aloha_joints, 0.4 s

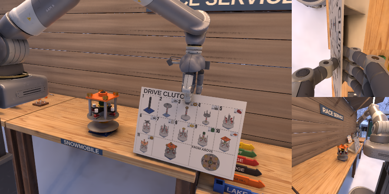R joints 76 48 21 69 -40 78 -73, 357 -613 291, 0 -1 -100, 100 -6 0, 0, tips 0 -15 175, 30 5 178, 0 7 177, -30 8 177. Torso joints 874. Base. Camera -411 -714 496, 90 34 -27, 36 -93 5
[1.331, 0.835, 0.375, 1.204, -0.692, 1.360, -1.270, 0.00, 0.000, -0.015, 0.175, 0.030, 0.005, 0.178, 0.000, 0.007, 0.177, -0.030, 0.008, 0.177, 0.874, 0.000, 0.000, 0.000]

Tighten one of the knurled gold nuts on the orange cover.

[1.265, 0.822, 0.369, 1.156, -0.705, 1.434, -1.254, 0.00, 0.000, -0.006, 0.172, 0.030, -0.001, 0.175, 0.000, 0.004, 0.175, -0.030, 0.003, 0.175, 0.874, 0.000, 0.000, 0.000]
